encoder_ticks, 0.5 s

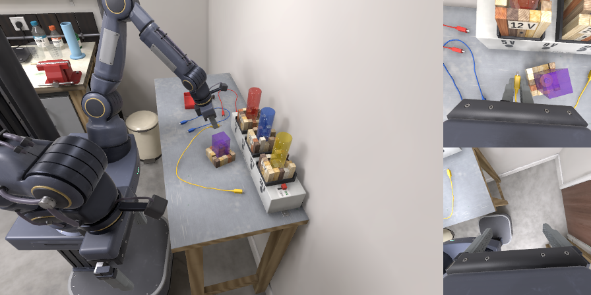R joints -9 -15 -17 103 -23 81 -8, 313 -370 294, 14 0 -99, 0 -100 0, 110. L joints -4 19 0 115 -45 34 46, 470 226 111, 34 5 -94, 18 -98 1, 12. Torso joints 509. Base. Camera 452 -573 754, 5 72 -70, 100 -3 4
1949,1874,1851,3219,1786,2967,1954,110,2000,2269,2043,3359,1539,2434,2569,12,509,0,0,2048

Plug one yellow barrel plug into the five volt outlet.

1949,1873,1851,3219,1786,2968,1954,110,2079,2404,2025,3262,1494,2359,2565,0,508,0,0,2048
